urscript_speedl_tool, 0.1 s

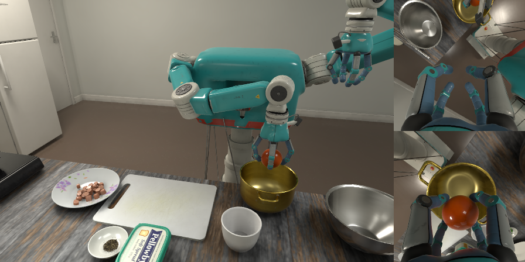R 221 400 647, 1 100 0, -30 0 -95, 54, tips 0 -33 123, 33 0 123, 0 35 123, -32 0 124. L 419 174 702, 0 100 0, -98 1 22, 36, tips 0 25 123, 25 0 123, 0 -24 123, -25 0 123. Camera 551, 0 43 90, 100 0 0

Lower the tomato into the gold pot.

speedl(in_tool([-0.004, 0.001, -0.001, 0.00, 0.00, 0.00]), a=5) # right
rq_move(175) # right
set_thumb([0.000, 0.000, 0.000]) # right
set_index([0.000, 0.000, 0.000]) # right
set_middle([0.000, 0.000, 0.000]) # right
set_ring([0.000, 0.000, 0.000]) # right
speedl(in_tool([0.000, 0.000, 0.000, 0.00, 0.00, 0.00]), a=5) # left
rq_move(182) # left
set_thumb([0.000, 0.000, 0.000]) # left
set_index([0.000, 0.000, 0.000]) # left
set_middle([0.000, 0.000, 0.000]) # left
set_ring([0.000, 0.000, 0.000]) # left
